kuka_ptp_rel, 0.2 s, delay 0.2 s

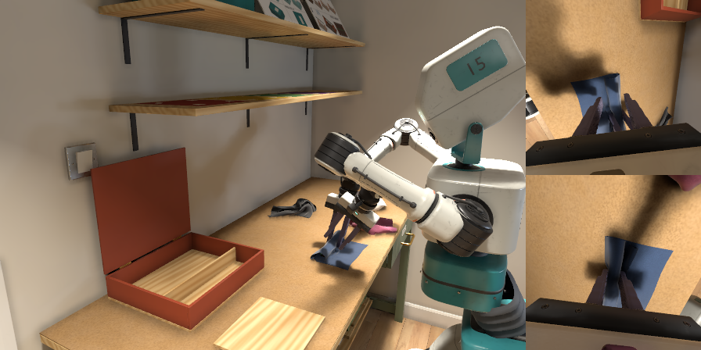R joints 118 33 -125 113 97 -54 -17, 456 -114 22, 19 13 -97, -98 -1 -19, 27. L joints 120 11 -113 123 71 -65 27, 421 -22 73, 52 -14 -84, 85 1 53, 51. Torso joints 256. Base. Camera 30 1109 596, 49 -83 -25, -86 -51 -1

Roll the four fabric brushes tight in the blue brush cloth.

R: PTP_REL {A1 -0.02, A2 0.08, A3 -0.10, A4 0.30, A5 -0.69, A6 0.28, A7 0.53}
R: GRIP(26.6)
